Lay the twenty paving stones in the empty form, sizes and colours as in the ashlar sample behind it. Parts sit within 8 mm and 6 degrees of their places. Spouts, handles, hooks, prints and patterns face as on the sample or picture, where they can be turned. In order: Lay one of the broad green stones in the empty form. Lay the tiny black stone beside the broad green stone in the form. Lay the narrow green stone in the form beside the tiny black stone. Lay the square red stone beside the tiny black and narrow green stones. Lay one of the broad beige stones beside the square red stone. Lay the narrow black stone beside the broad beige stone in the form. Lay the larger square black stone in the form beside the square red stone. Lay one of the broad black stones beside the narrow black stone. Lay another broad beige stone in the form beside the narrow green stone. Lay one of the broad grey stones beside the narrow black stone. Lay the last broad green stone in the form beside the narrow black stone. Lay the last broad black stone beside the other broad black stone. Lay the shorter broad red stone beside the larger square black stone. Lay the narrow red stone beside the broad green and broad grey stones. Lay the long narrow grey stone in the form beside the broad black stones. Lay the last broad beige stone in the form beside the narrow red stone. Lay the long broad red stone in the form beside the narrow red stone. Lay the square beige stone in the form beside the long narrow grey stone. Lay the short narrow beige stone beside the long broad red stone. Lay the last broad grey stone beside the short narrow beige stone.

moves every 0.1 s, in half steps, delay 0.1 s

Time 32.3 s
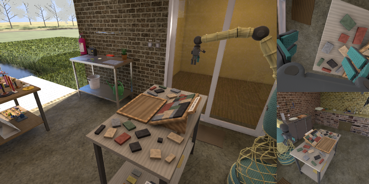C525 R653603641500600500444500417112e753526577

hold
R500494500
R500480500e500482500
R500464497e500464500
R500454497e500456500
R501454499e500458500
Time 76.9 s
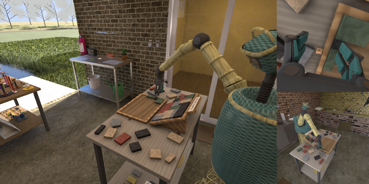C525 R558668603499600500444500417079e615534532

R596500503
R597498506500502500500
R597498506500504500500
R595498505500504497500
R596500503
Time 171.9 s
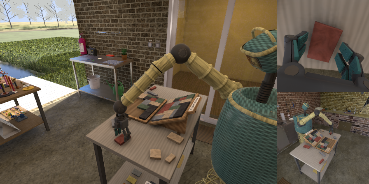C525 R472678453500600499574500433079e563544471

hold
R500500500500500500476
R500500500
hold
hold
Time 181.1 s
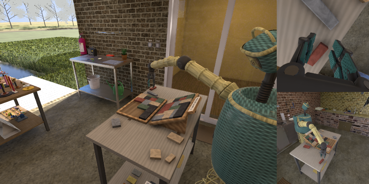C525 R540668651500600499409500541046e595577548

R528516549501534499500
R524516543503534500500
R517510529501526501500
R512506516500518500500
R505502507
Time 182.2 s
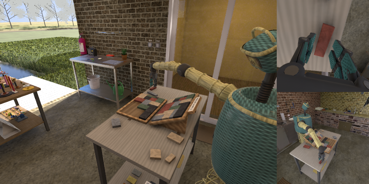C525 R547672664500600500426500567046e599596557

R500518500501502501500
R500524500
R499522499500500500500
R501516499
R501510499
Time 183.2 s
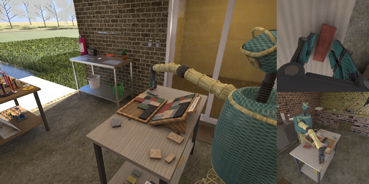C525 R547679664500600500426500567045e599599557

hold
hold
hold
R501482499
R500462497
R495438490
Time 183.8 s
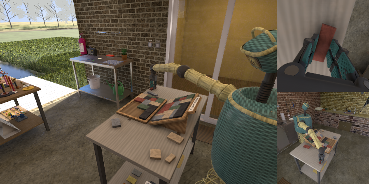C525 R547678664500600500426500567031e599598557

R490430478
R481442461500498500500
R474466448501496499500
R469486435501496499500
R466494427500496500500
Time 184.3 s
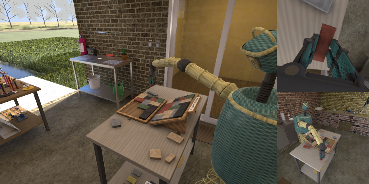C525 R543664656500600500425500566031e597581551

R464496423
R463496421499496499500
R462496423499496499500
R463496424
R465498426500498500500
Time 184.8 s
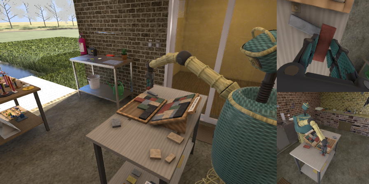C525 R534664636500600500423500563031e590564538

R463496424500496500500
R462496423499496499500
R463496424499496499500
R465498426500496500500
R463498424499496501500
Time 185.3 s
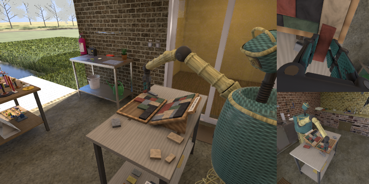C525 R524664615501600500421500561031e583554524

R464498423
R463496424500498500500
R463498424500496500500
R463498424500496500500
R463498424500496500500
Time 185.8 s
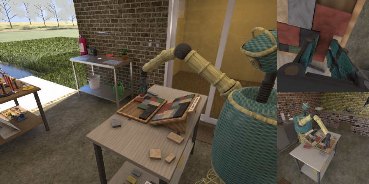C525 R514664594500600500419500559031e578547511

R463500424499496499500
R463504424
R465508426500496500500
R468510434
R473512443499498501500
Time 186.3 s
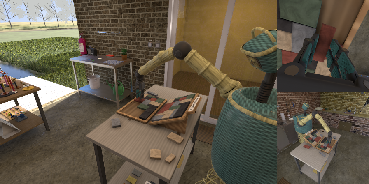C525 R504665574500600501417500556031e573543498

R481512459499498501500
R490508475
R495500488
R498498496
hold
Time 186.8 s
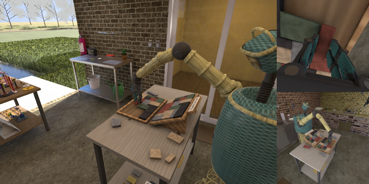C525 R500668564500600500416499554031e570543492

hold
R500504500
R500510500
R500514500
R500516500
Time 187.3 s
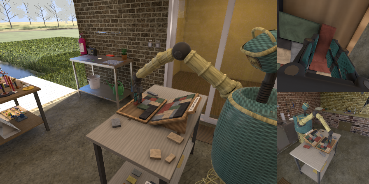C525 R500669564500600500416500554031e570544493

R507514501500498500500
R513510501
R510508501500500500500
R506506500
R501504499
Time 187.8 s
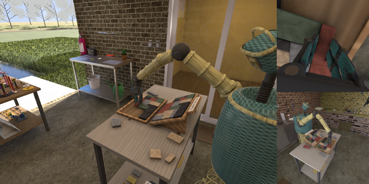C525 R501673564500600500416500554031e570545494

R499502499500500500510
hold
hold
hold
hold
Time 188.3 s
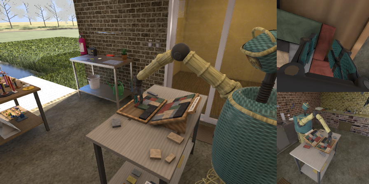C525 R501674564500600500416500554042e569545494

R500500500500500500492
hold
hold
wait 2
R501492499
R500486500500500500512
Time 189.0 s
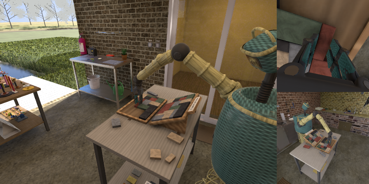C525 R501674564500600500416500554034e569546494

R503476505500494500500
R509472514500486500500
R520478529500478500500
R528490544500470500500
R534498555500466500500
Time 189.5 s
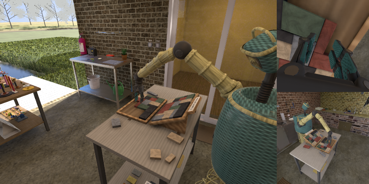C525 R504668568500600500411500545046e573542497

R539500562500466500500
R540498563500466500500
R540498563500466500500
R540500560501468499500
R542500561501466499500
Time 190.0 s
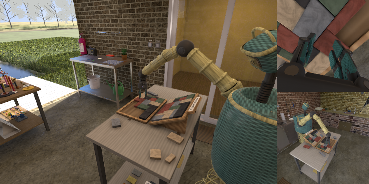C525 R514668584500600500401500514046e582543512

R539500562500466500500
R540500563500466500500
R542500564501466501500
R540498563501468501500
R540498563500466500500
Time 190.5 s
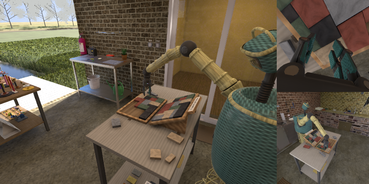C525 R525668602500600500402500482046e593546526

R539500562500466500500
R539506562500466500500
R540510560500466500500
R537514555503468500500
R531516546503468500500
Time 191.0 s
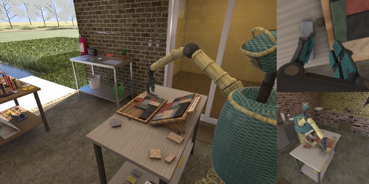C525 R536670619500600499413500451046e603552540

R520512531500474500500
R512506519500484500500
R506502508
R501498501500498500500
hold
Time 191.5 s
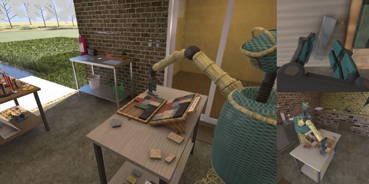C525 R541673628500600500424500435046e608557546

hold
R500510497
R498518496501498501500
R500524497
R501522499
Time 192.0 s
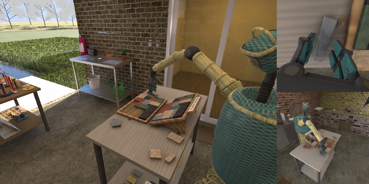C525 R541675627500600500425500434046e608558547

R501516499
R500510497
hold
hold
R500498500500500500476
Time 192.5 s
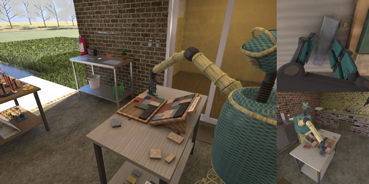C525 R541679627499600500425500434046e607559547

hold
hold
hold
hold
hold
R499482499
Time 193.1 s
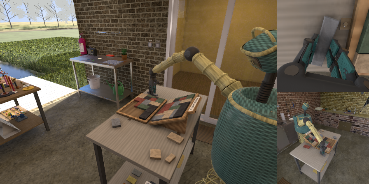C525 R541679627499600500425499434031e607560548

R498462496e510482495
R497438489501504499500e510468485
R495428479501510499500e506458476
R487442464500518500500e494456468
R480468447500524500500
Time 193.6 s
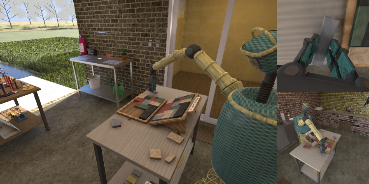C525 R540668625500600500422500437031e609553544

R475490435499526499500
R472496427499526499500
R471498421500526500500
R471496421500526500500
R473496422500526500500
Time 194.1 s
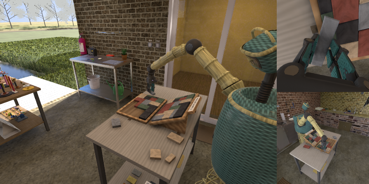C525 R534664608500600500410500457031e603543532

R472498424500526500500
R472496424499524499500
R470496422499524499500
R470498422500526500500
R473498422500526500500
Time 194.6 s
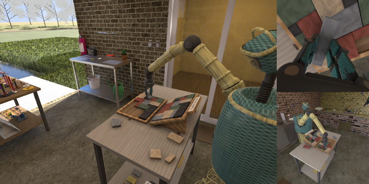C525 R526664587500600500402500481031e594535517

R474496424499526501500
R472498424499526501500
R472498424500526500500
R472498424499526499500
R473498422499526499500
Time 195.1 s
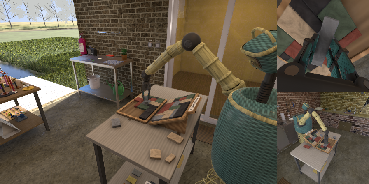C525 R519664565500600501400500506031e586531499

R472498424500526500500
R472498424500526500500
R472498424500526500500e478494440
R472504424500526500500
R472508427500526500500
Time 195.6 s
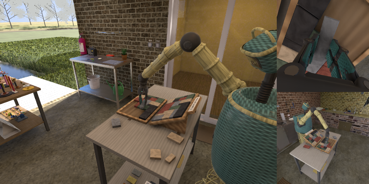C525 R511664544500600500405500531031e579529481

R475512432500524500500e488502465
R480514442500524500500e501498493
R488510460499520501500e503498503
R492506476499512501500e500498503
R495500488499506501500e500500503
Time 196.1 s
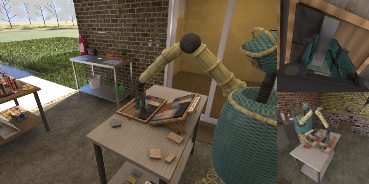C525 R505668527500600501414500552031e576529473

Re500500503
hold
hold
R500504500
R500510500
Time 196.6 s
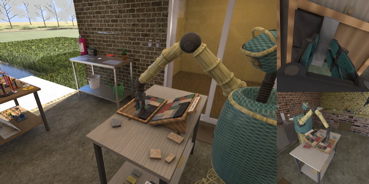C525 R505668526500600500416500554031e576529473

R500514500
R503516500
R507514501
R511512502
R511508502
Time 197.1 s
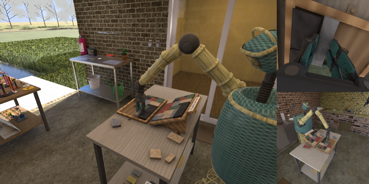C525 R505672526500600500416500554031e575530474

R506506500
hold
R500502497500500497510
hold
hold
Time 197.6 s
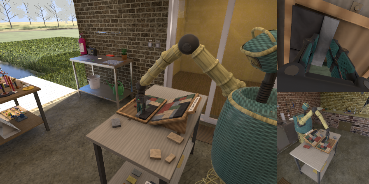C525 R506674526500600500416500554031e574531475

R500498500
hold
R500500500500500500492
hold
hold
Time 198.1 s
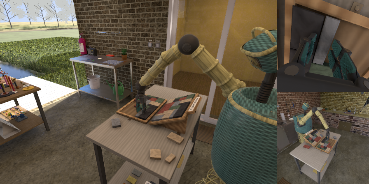C525 R506674526500600500416500554037e574531475

hold
hold
R499492499
R500484497500500500540
R499476489500500500540
R499474475503502500540e516480488
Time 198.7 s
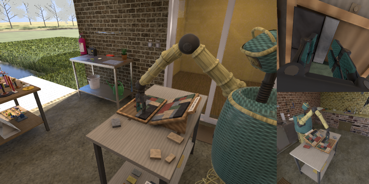C525 R506672526500600500416500554050e575530474

R497480449503504500540e517478483
R497490428501504499534e516480476
R499496408e514480469
R504498396501504499500e518478473
R512498393500506500500e523474480
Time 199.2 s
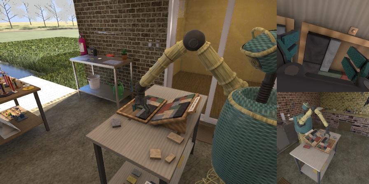C525 R506668508501600502417500556110e579525468

R521500395500504500500e524474482
R528500399500504500500e526476477
R537500402500504497500e527476479
R547498405500504497500e530474484
R557498409499504499500e533472478
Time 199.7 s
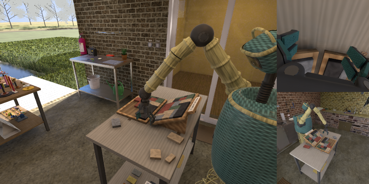C525 R514668480502600504420499560110e585518461

R566500417499504499500e536472478
R574500424500504497500e536472481
R581500430500506497500e539472486
R587504436e540474488
R590512444499504499500e534478480
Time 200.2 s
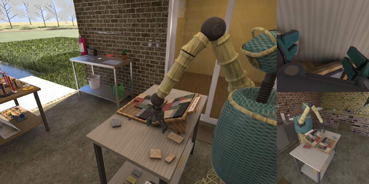C525 R534668458503600504423500564110e595510453

R592520451499504499500e525484472
R587528460499504499500e513490471
R578530470500504500500e503496476
R554524481500504500500e498500487
R533516490e497502503
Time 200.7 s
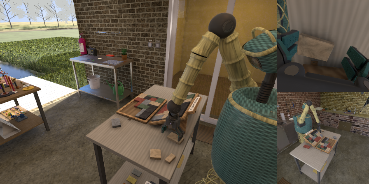C525 R557675447503600505425499566110e601506445

R514508496499502499500e499502510
hold
hold
hold
hold
hold
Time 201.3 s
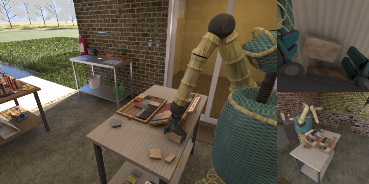C525 R560676447503600504426500567110e601506446

hold
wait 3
Re497500516
Re497500527
R501502501
R501510501e491508513
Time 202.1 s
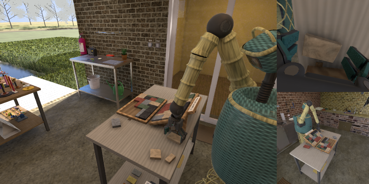C525 R560676447503600504426500567110e600506449

R500516500
R499520501
R500520500
R501516499e485510505
R500510500e491506508
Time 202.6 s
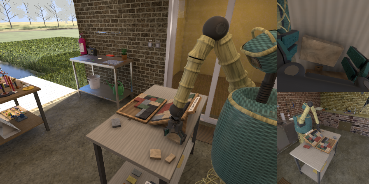C525 R560681447503600504426500567110e596509450

Re496502502
hold
hold
R500500500500500500478
hold
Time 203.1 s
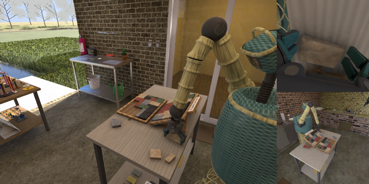C525 R560682447503600504426500567110e595510450

hold
hold
hold
hold
R501488499
R499474499
